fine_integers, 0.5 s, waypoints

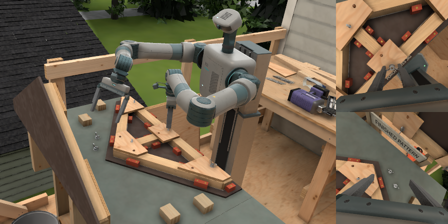R 729 56 162, 38 17 -91, 67 -73 15, 128. L 412 108 92, 0 0 -100, -43 -90 0, 43. Base. Camera 1085 1395 977, -40 -77 -49, -91 41 9
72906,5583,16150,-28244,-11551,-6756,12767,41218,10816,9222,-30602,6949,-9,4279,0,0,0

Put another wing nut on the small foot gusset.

72893,5601,16154,-28248,-11557,-6759,12767,41179,10884,8741,-30641,6838,-17,3285,0,-10,-3
